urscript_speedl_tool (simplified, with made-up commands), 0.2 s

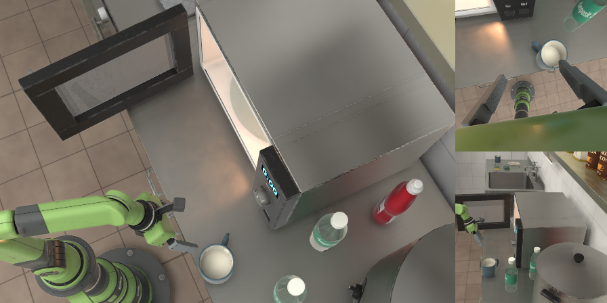R -96 1179 257, 48 88 3, 44 -21 -87, 104. Camera 1374, 1 93 36, 100 -1 0

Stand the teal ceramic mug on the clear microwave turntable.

speedl(in_tool([0.015, 0.006, 0.106, -0.33, 0.54, 0.28]), a=5)
rq_move(0)
